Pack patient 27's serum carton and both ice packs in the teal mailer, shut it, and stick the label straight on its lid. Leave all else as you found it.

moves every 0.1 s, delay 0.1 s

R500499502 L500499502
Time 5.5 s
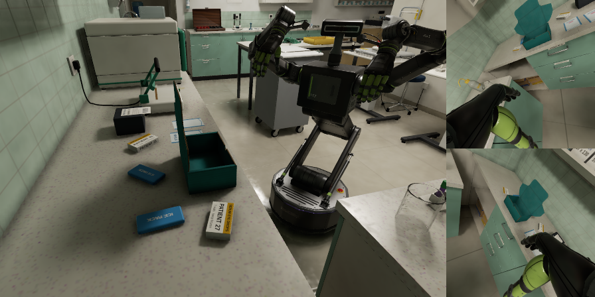C530 R546561517500600501434501425096t515488623i521606624m504606625r487607622l472604602e542554597 L626570475499600499566501575096t515512623i521394624m504394625r487393622l472396602e715539513

R500497502 L500497502
R500494502e500495500 L500493501e500495500
R500488502e499489500 L500488501e500489500
R500483502e499484500 L500484502e500484500
R500480502e500481500 L500480502e500481500
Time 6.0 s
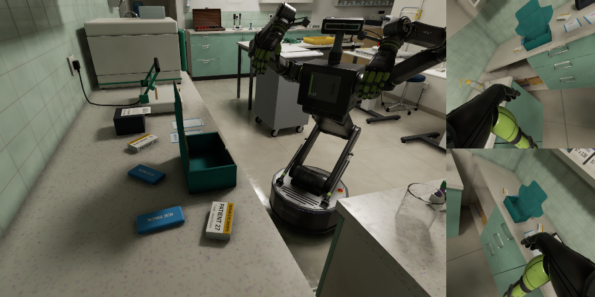C530 R546558517500600501434501425096t515488623i521606624m504606625r487607622l472604602e542552596 L626567474499600500566501575096t515512623i521394624m504394625r487393622l472396602e715536513

R500476501e501478500 L500475502e499479501
R500473501e503476499 L500472502e498478501
R500476502e501478500 L500475502e499479500
R500479502e499480500 L500479502e500479500
R500478502e500479500 L500478501e500479500
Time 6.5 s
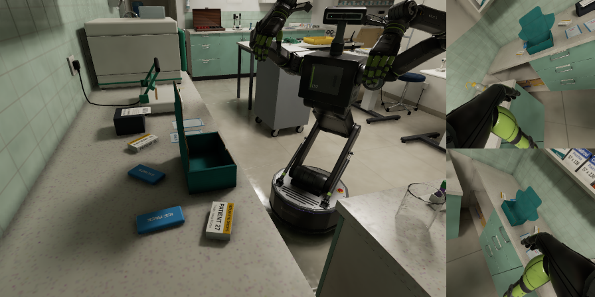C530 R546545518500600501434501425096t515488623i521606624m504606625r487607622l472604602e543540596 L626554475499600500566501575096t515512623i521394624m504394625r487393622l472396602e715525513

R500478502e500480500 L500478501e500479500
R500479502e500480500 L500479502e500479500
R500479501e500480500 L500478502e500479500
R500479502e500480500 L500478502e500479499
R500478502e500480500 L500478502e500479499
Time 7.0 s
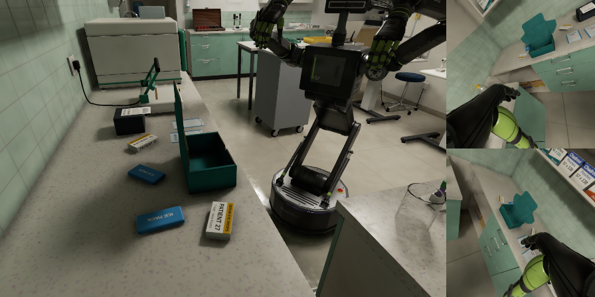C530 R546534517500600501434501425096t515488623i521606624m504606625r487607622l472604602e543528596 L626543475499600500566501575096t515512623i521394624m504394625r487393622l472396602e715513513

R500478502e500479500 L500478502e499479500
R500478502e501479500 L499478502e499479500
R500480502e500481500 L500479502e499480500
R500480502e500481500 L500480502e500481499
R500480501e500481500 L500480502e500480499
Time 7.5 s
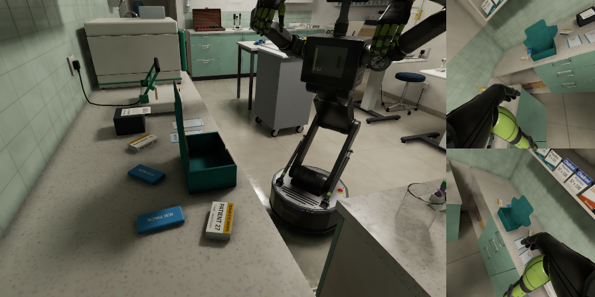C530 R546522518500600501434501425096t515488623i521606624m504606625r487607622l472604602e543515596 L626530475499600500566501575096t515512623i521394624m504394625r487393622l472396602e715500513

R500479501e500480500 L500479501e500479499
R500478502e500479500 L500477501e499479500
R500478502e500480500 L500478502e499480500
R499479502e500481500 L500479503e499480500
R500481502e499482500 L500480502e500481499
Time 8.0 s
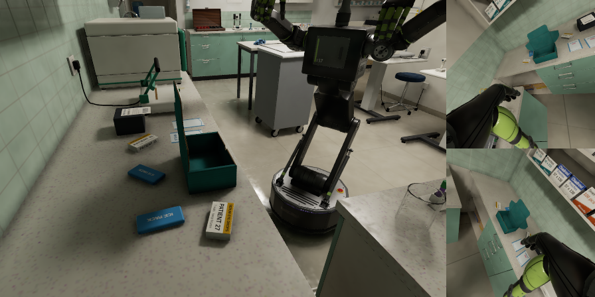C530 R546510517500600501434501425096t515488623i521606624m504606625r487607622l472604602e543504596 L626519475499600500566501575096t515512623i521394624m504394625r487393622l472396602e715489513

R500485502e497484500 L500485502e501482498
R500490502e497490500 L500491502e501487499
Re499496500
hold
L500497502
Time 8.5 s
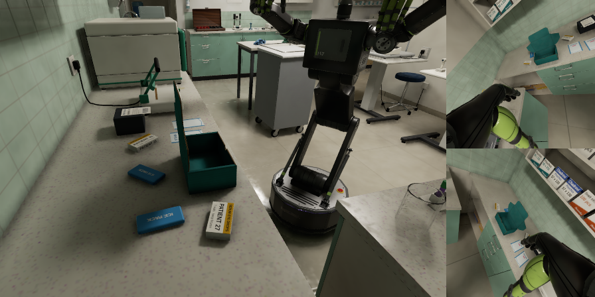C530 R546507517500600501434501425096t515488623i521606624m504606625r487607622l472604602e542499597 L626515474499600500566501575096t515512623i521394624m504394625r487393622l472396602e716483513

hold
hold
hold
B503502497
B507507492
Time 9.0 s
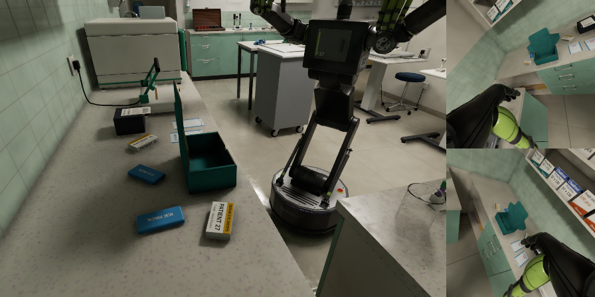C530 R546506517500600501434501425096t515488623i521606624m504606625r487607622l472604602e542499597 L626515475499600500566501575096t515512623i521394624m504394625r487393622l472396602e716483513

B512512486
B518517480
B524521474
B528525468
B532529464
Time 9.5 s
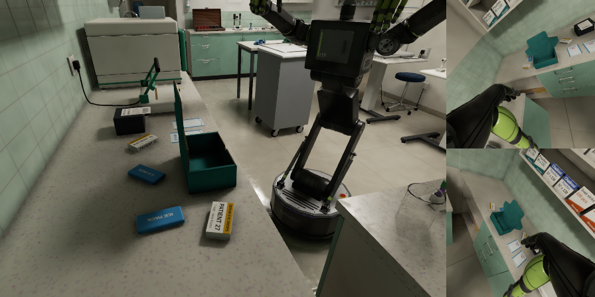C530 R540506513500600501428501430096t515488623i521606624m504606625r487607622l472604602e542499592 L617515464499600499571501570096t515512623i521394624m504394625r487393622l472396602e710483498

B537533459
B541536455
B544539451
B547541448
B549542446
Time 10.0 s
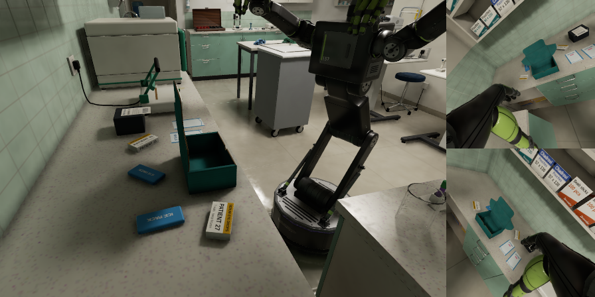C530 R523506502500600501416501445096t515488623i521606624m504606625r487607622l472604602e539499579 L589515440499600500583501555096t515512623i521394624m504394625r487393622l472396602e685483454

B552544444
B553546442
B554547440
B554547440
B554546441
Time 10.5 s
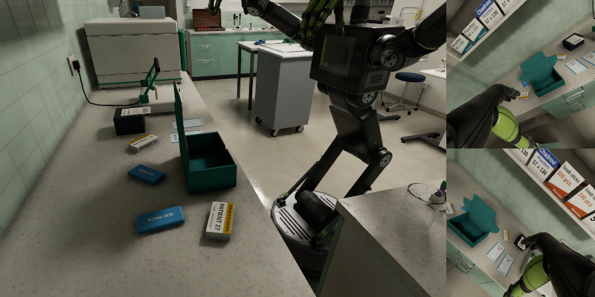C530 R503506494501600501407501463096t515488623i521606624m504606625r487607622l472604602e535499569 L555515420499600500593501538096t515512623i521394624m504394625r487393622l472396602e656483419

B553546442
B552544443
B550543445
B547541448
B544539451
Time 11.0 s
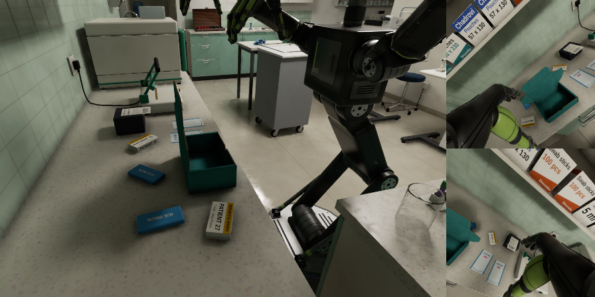C530 R479506491501600501401501484096t515488623i521606624m504606625r487607622l472604602e527499557 L514515408499600500599501517096t515512623i521394624m504394625r487393622l472396602e612483384

B541536455
B537532459
B533529464
B528526468
B523521474
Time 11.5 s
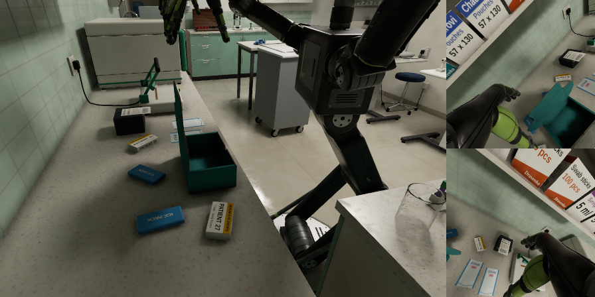C530 R461506492501600501400501501096t515488623i521606624m504606625r487607622l472604602e518499548 L481515404499600500600501500096t515512623i521394624m504394625r487393622l472396602e569483362

B518516480
B513512485
B508508491
hold
hold
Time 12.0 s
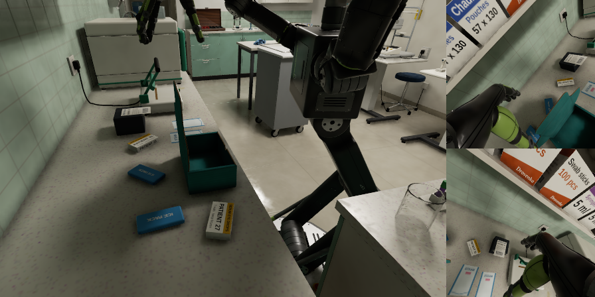C530 R456506493501600501400501506096t515488623i521606624m504606625r487607622l472604602e516499546 L472515404499600500600501495096t515512623i521394624m504394625r487393622l472396602e558483358

hold
hold
hold
hold
L501499500
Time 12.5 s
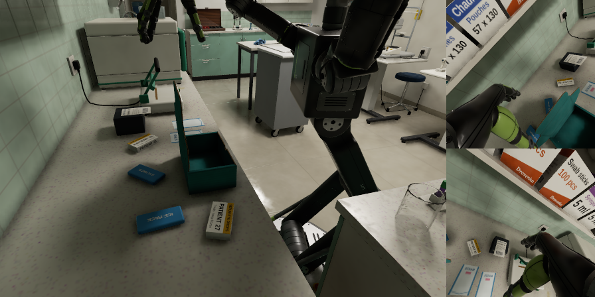C530 R456506493501600501400501505096t515488623i521606624m504606625r487607622l472604602e515499546 L472515404499600500600501495096t515512623i521394624m504394625r487393622l472396602e558483358

L504499498500501501500
R503498502 L507499493500502501500e507504494
L509501487500503502500e512506491
L511504482499505502500e515510488
L513507479500507503500e518515484
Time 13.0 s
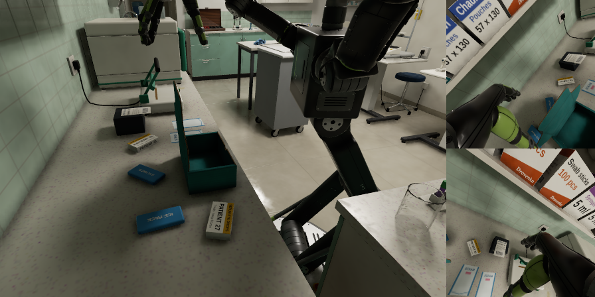C530 R456506493501600501400501505096t515488623i521606624m504606625r487607622l472604602e515499546 L474516399497600500600503491096t515512623i521394624m504394625r487393622l472396602e561485355

L514509479501508504500e520520482
L515512481501510504500e520524481
L516517486501513505500e519529480
L516520493501515506500e517534480
L515522500502518507500e512539481
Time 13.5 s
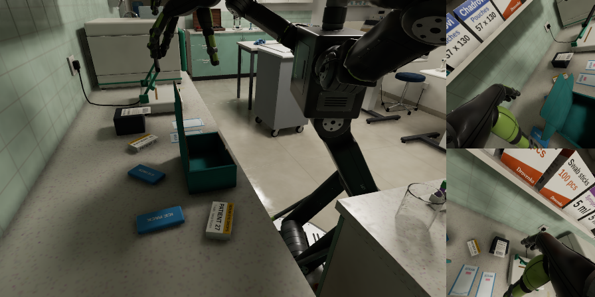C530 R456506493501600501400501505096t515488623i521606624m504606625r487607622l472604602e515499546 L481523389489599503595511472096t515512623i521394624m504394625r487393622l472396602e572498345

L513522509502520508500e507539484
L511521518502522509500e502540486
L510520526502523510500e495540489
L509517534502524512500e490538492
L510512539502524513500e485536495
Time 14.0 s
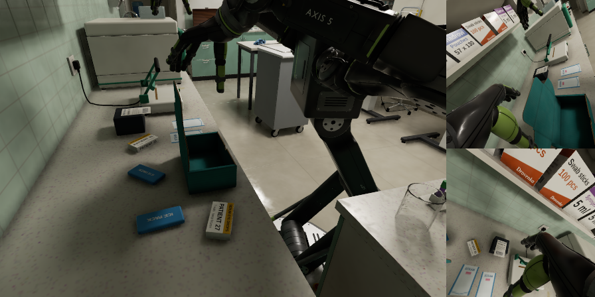C530 R456506493501600501400501505096t515488623i521606624m504606625r487607622l472604602e515499546 L487535397475596514573528438096t515512623i521394624m504394625r487393622l472396602e575520336

L511508541501523513500e482533496
L512505541501522513500
L512503539501520512500e479523501
L512501535501518511500e479518502
Re500499500 L511499530500515510500e483512503
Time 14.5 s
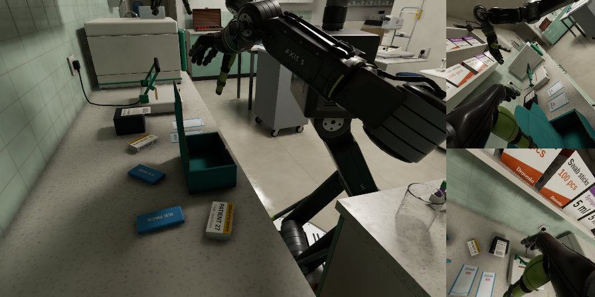C530 R456506493501600501400501505096t515488623i521606624m504606625r487607622l472604602e515499546 L492539419462588529534542416096t515512623i521394624m504394625r487393622l472396602e565536335

L509499524500511508500e485508502
L507499516500507505500e490506502
L505498508
L503499503501501500500
hold
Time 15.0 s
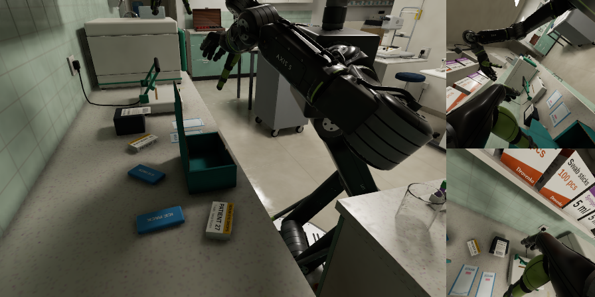C530 R456506493501600501400501505096t515488623i521606624m504606625r487607622l472604602e515499546 L495539428457584535517545412096t515512623i521394624m504394625r487393622l472396602e559540336

L501499501500500500500
hold
hold
R502500501498500500500
R501501499496500500500
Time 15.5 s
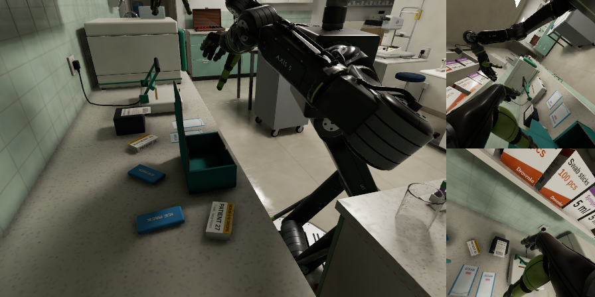C530 R456506493501600500400501506096t515488623i521606624m504606625r487607622l472604602e515499546 L495539428458584535516545412096t515512623i521394624m504394625r487393622l472396602e559540336

R501503496493500500500e502501506 L501499501
R502506493489501499500e504501511
R503507491484502498500e505502514
R504508489480502497500e505504517
R506509488477503495500e507505520
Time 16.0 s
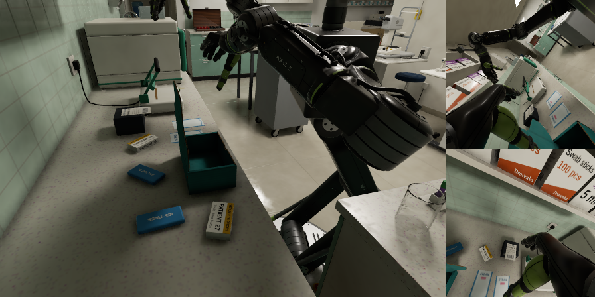C530 R456510487504597476400506507096t515488623i521606624m504606625r487607622l472604602e517500553 L495539428458584535516545412096t515512623i521394624m504394625r487393622l472396602e559540336

R509509487473505491500e508505522
R512508487469507488500e510506525
R514506487466509484500e512508527
R515504489463512479500e515509528
R515500493460515475500e517510529
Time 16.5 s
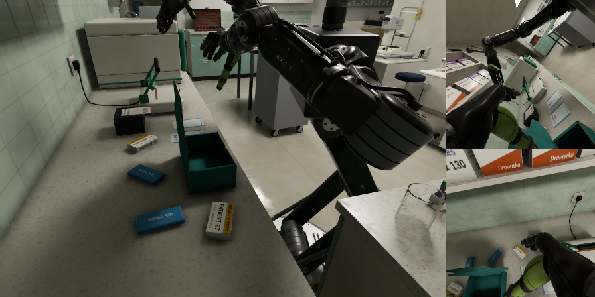C530 R462513478516569430406532511096t515488623i521606624m504606625r487607622l472604602e522503563 L495539428458584535516545412096t515512623i521394624m504394625r487393622l472396602e559540336

R512495499457517470500e519512530
R508492506455520465500e521513530
R502492515454522461500e522515529
R495494525453524458500e524516528
R488498536452526455500e526517527
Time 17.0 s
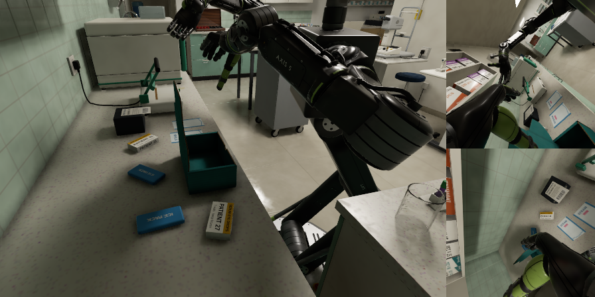C530 R465507479498486401446584490096t515488623i521606624m504606625r487607622l472604602e533509579 L495539428458584535516545412096t515512623i521394624m504394625r487393622l472396602e559540336

R483505545452527453500e527517525
R481516553452528452500e528517523
R481529559453529452500
R485541562454529453500
R493551561456529455500
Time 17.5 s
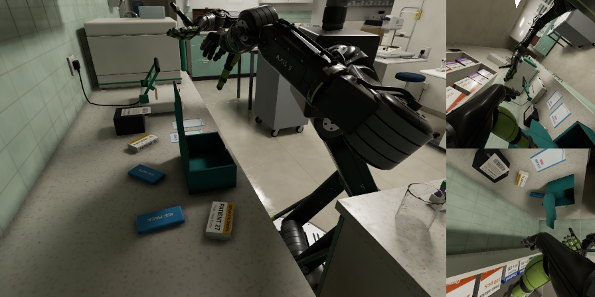C530 R452515509421455460499567426096t515488623i521606624m504606625r487607622l472604602e548518593 L495539428458584535516545412096t515512623i521394624m504394625r487393622l472396602e559540336

R501559558458529458500
R510563552461528461500
R518565545465527463500
R524561536469526467500
R528556527474524471500
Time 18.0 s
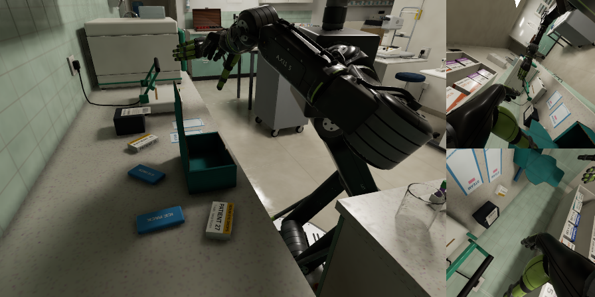C530 R457555542408529526472500404096t515488623i521606624m504606625r487607622l472604602e565529600 L495539428458584535516545412096t515512623i521394624m504394625r487393622l472396602e559540336

R530549520478521475500e517508504
R528540515482517479500e515505503
R524530510486514483500
R519521506491510488500
R512513503495506493500
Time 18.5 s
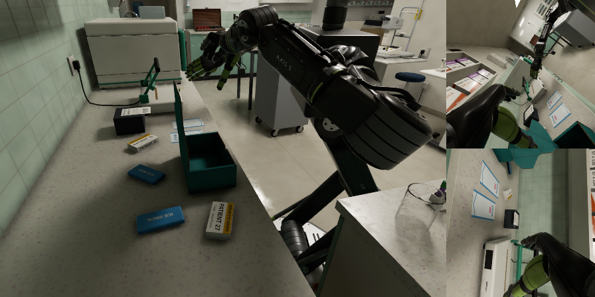C530 R471577550434567535443488418096t515488623i521606624m504606625r487607622l472604602e571532602 L495539428458584535516545412096t515512623i521394624m504394625r487393622l472396602e559540336

hold
R501500500
R501499500500500500500
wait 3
R501498500
hold
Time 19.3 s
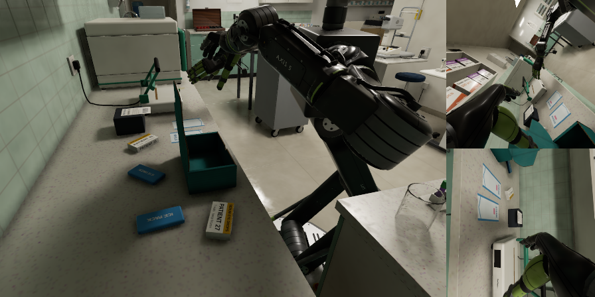C530 R473579551439570535440488421096t515488623i521606624m504606625r487607622l472604602e573533602 L495539428458584535516545412096t515512623i521394624m504394625r487393622l472396602e559540336

R501498500
hold
hold
L503498491
L504497480t500499500r500502500l500501501
L506497468t500495502i500503501m500502500
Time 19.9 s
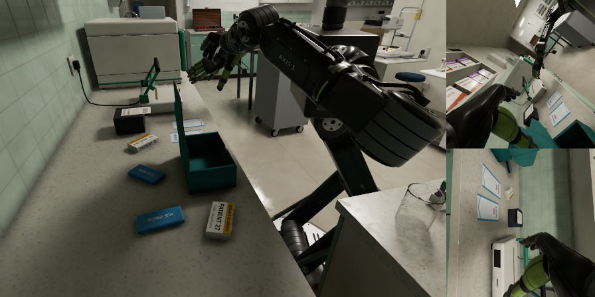C530 R473579551439570535440488421096t515488623i521606624m504606625r487607622l472604602e573533602 L495539425458584535516545412096t515512623i521394624m504394625r487393622l472396602e561539336

L506496458t500498501i500502501m500503500r500502500e552463500
L502496451r500501500
L498498450t500499500m500501500r500502500l500501501
L492502450500501500500i500501500m500501500
L486506450t500498500r500502500l500502501
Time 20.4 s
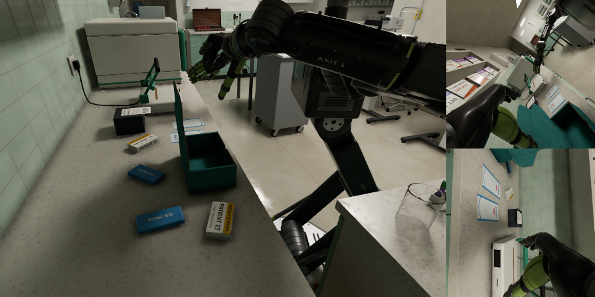C530 R473579551438570535440488421096t515488623i521606624m504606625r487607622l472604602e573533602 L496537401457583535517545412096t515508624i521398625m504396625r488397622l472397603e584524336

L482509452t500494501i500501500m500502500
L478512456t500499500i500499499m500503500r500502500l500501500
R501499500 L473516460t500496501i500496499m500501500
L469520464t500490502i500499500m500503501r500503500l500499500
L466525471498503500500t499500500i500498499m500502500r500502500
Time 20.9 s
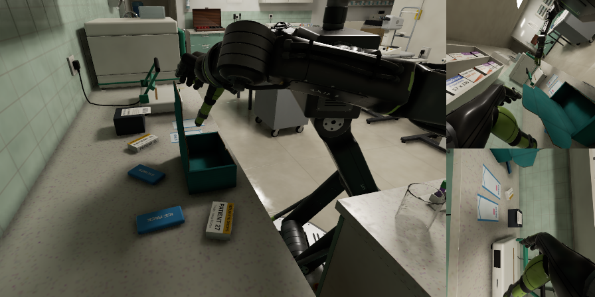C530 R473579550438570535440488421096t515488623i521606624m504606625r487607622l472604602e573533602 L484544376457583535516545412089t515504625i521402627m504399625r488399622l473403606e579528335

L464528479495506500500t500502499i500500499m500503500r500502500l499499500
L462532489492510500500i500499499
L462534499490513500500t500500499i500497498m500502500r500502500l500502501
L464535510489514499500m500502500r500502500
L468535519489514499500i500494498m500500499r500503500l500501500
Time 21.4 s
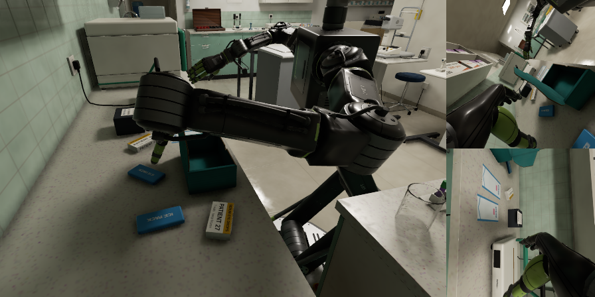C530 R473579550439570536440488421096t515488623i521606624m504606625r487607622l472604602e573533602 L464561368463587533501536407084t515503624i521405627m504403625r488402621l472403606e552544338

L473535527489514500500t500489501i500497499m500503500
L477534532489514500500t500498500i501495498r500502500l500501500
L481532535489514500500t500496500i501498499m500502500
L485532537489515501500t500488500i500499500m500504500r500502500
L488532539490514501500t500502500i500501498m500501500r500501500l499497499
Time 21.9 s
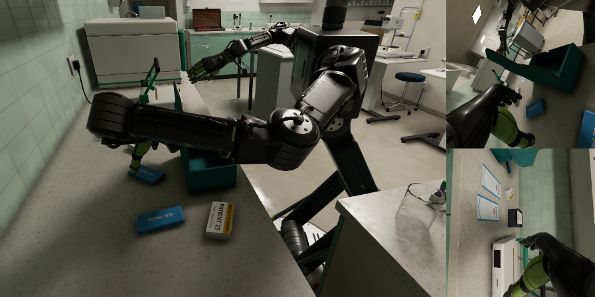C530 R473579550439570536440488421096t515488623i521606624m504606625r487607622l472604602e573534602 L451581383472593524475517405076t515497625i521406627m504406625r488405621l473408608e528551352

L491531540490514500500t500498500i500495498m500502500e475505525
R501499500 L494530538490513500500t500508499i500498498m500499500
L496529534491512500500i500501499
L498524524495508500500t500505500
L500518514498504500500
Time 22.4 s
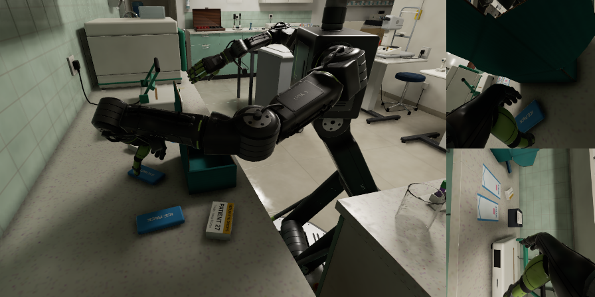C530 R473579551439570536440488421096t515488623i521606624m504606625r487607622l472604602e573534602 L446600403477597513452500412077t515499624i521407625m504407625r488406621l472405607e514556367

L501509505
L502502501
hold
hold
hold
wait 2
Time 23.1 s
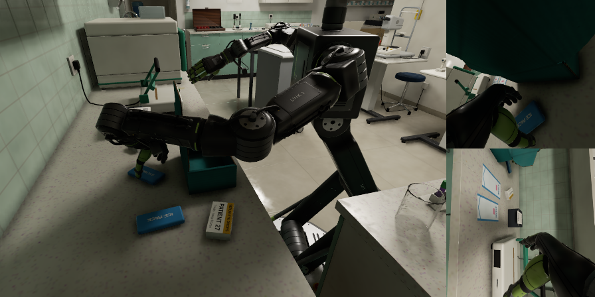C530 R473579551439570535440488421096t515488623i521606624m504606625r487607622l472604602e573534602 L446602405477597513451500413078t515500625i521407625m504407625r488406621l472405607e514557368

L502498499
hold
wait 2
L502505501
L502510502r500502500l500502501
L502512501t500495500i500503500m500502500
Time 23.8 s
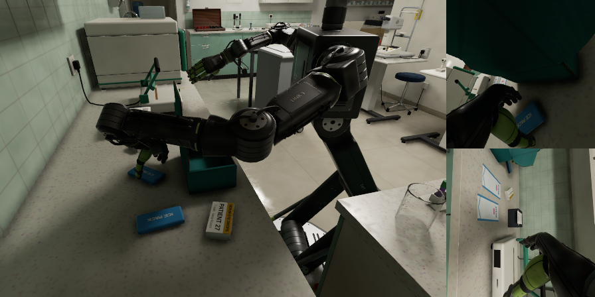C530 R473579551439570535440488421096t515488623i521606624m504606625r487607622l472604602e573534602 L447604405477597513451500413078t515500625i521407625m504407625r488406621l472405607e514558368

L502512500t500496500i500504500m500504500r500504500l500503501
L502512500t500501500i500501500m500501500
L501511500t500494500i500504500m500503500
Lt500501500i501500500m499500500
L501501500t500493500i500504500m500502500
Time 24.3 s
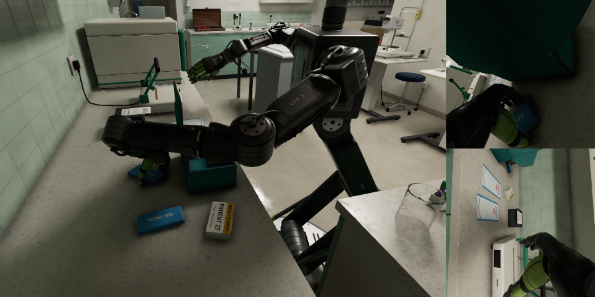C530 R473579551439570535440488421096t515488623i521606624m504606625r487607622l472604602e573534602 L447610405477597513451500413073t515497625i521410625m504409625r488410621l472408608e515561368

Lt500501500i500499500l501501500
Lt500490500i500512500m500512500r500512500l500508501
Lt500490500i500512500m500512500l500508501
Lm500510500r500510500l500507500
Lt500502500m500501500l500505500
